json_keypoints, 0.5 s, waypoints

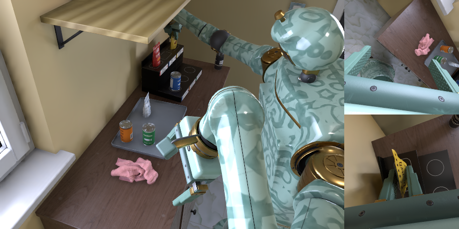R 462 -733 1006, -17 -46 -87, -94 35 0, 18. L 403 257 1159, 40 -18 -90, 29 -91 30, 110. Base. Camera 403 632 1609, 2 -78 -63, -100 -7 5
{"right": {"points": [482.5, -677.5, 1110.5, 480.2, -739.8, 1006.2, 444.2, -726.3, 1006.1]}, "left": {"points": [355.4, 278.4, 1266.8, 421.6, 198.1, 1178.4, 384.4, 316.2, 1138.9]}, "base": [0.0, 0.0, 0.000]}

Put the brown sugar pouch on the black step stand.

{"right": {"points": [482.6, -677.5, 1110.6, 504.8, -748.9, 1006.4, 419.8, -717.2, 1006.0]}, "left": {"points": [355.1, 278.6, 1266.8, 421.3, 198.3, 1178.6, 384.3, 316.4, 1139.0]}, "base": [0.0, -0.1, 0.000]}
